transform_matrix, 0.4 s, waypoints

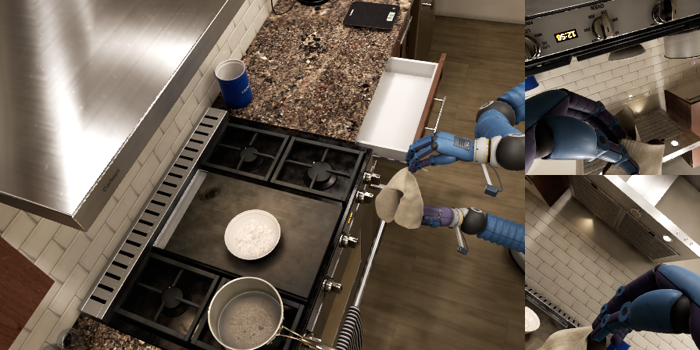R 944 -69 1271, 60 -40 -69, 50 -49 72, 0, tips 14 32 145, 21 40 142, 6 45 143, -10 39 136. L 909 -54 1015, 54 20 82, -66 71 25, 28, tips 15 -20 145, 23 -62 142, 6 -63 143, -10 -64 137. Camera 1418 565 2310, -9 -61 -79, -92 36 -17
right matrix: 0.624 0.496 0.604 0.944 0.775 -0.492 -0.396 -0.069 0.101 0.715 -0.692 1.271; gripper: 0.000; thumb: 0.014 0.032 0.145; index: 0.021 0.040 0.142; middle: 0.006 0.045 0.143; ring: -0.010 0.039 0.136
left matrix: 0.528 -0.658 0.537 0.909 0.675 0.709 0.205 -0.054 -0.515 0.254 0.819 1.015; gripper: 0.028; thumb: 0.015 -0.020 0.145; index: 0.023 -0.062 0.142; middle: 0.006 -0.063 0.143; ring: -0.010 -0.064 0.137

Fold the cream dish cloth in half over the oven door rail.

right matrix: 0.624 0.496 0.604 0.945 0.775 -0.491 -0.397 -0.069 0.100 0.716 -0.691 1.270; thumb: 0.017 0.058 0.141; index: 0.018 0.027 0.134; middle: 0.005 0.034 0.137
left matrix: 0.529 -0.657 0.537 0.909 0.674 0.709 0.204 -0.054 -0.515 0.254 0.819 1.015; thumb: 0.015 -0.020 0.144; middle: 0.006 -0.063 0.142
